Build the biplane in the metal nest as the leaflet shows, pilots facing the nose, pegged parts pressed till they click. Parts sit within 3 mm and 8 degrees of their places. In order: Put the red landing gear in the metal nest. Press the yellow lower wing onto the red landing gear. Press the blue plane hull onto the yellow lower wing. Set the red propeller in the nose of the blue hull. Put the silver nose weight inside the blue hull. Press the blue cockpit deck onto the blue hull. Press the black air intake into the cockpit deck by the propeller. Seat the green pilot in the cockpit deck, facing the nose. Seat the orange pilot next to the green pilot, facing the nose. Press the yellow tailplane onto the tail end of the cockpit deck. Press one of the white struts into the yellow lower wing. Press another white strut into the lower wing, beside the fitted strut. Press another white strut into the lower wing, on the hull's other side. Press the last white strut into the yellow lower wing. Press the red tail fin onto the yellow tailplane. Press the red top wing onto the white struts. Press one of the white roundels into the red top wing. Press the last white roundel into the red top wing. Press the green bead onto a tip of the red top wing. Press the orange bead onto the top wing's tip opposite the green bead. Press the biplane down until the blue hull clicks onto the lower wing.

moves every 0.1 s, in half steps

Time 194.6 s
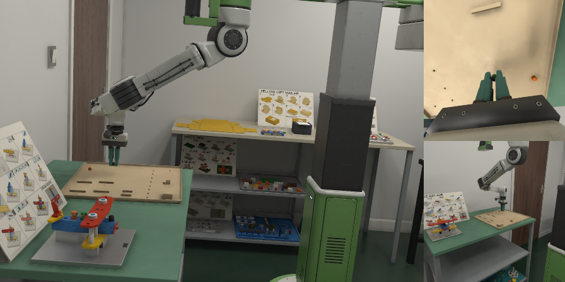C511 R411621693499600500400499494012e436539620

R517476374
R519478373
R519480373e543478385
R516480372500502500500e548470389
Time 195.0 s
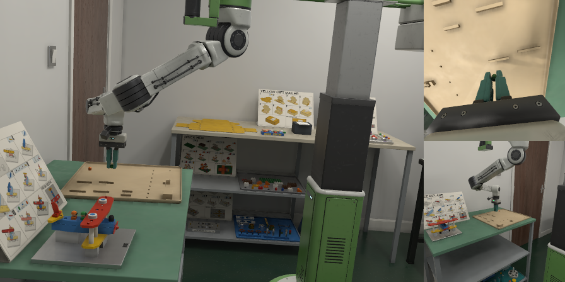C511 R414616666499600500400499494012e443537595

R516480372e554466394
R519480373
R519480373
R517480374499502498500
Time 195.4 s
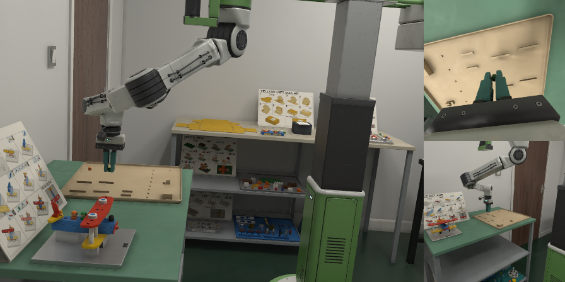C511 R418612639499600500400499495012e457530573

R517480374
R516480372
R517480374e576452435
R517480374
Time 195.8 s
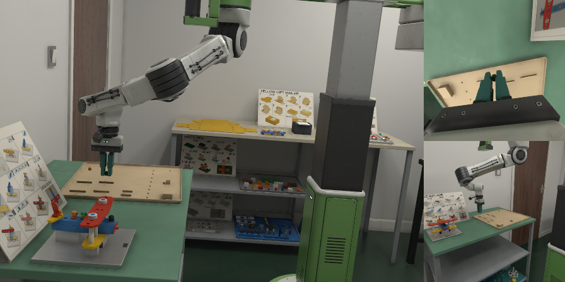C511 R421608613500600500400500496012e473521558

R517480374500502500500
R517480374
R516480375
R516480375
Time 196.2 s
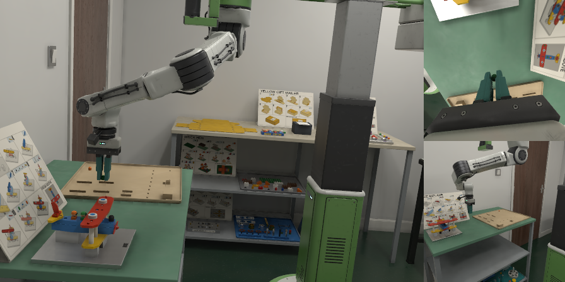C511 R425604586500600500400500497012e490513549

R517480374e559468479
R517480374500502500500e554468483
R517480374
R517480374
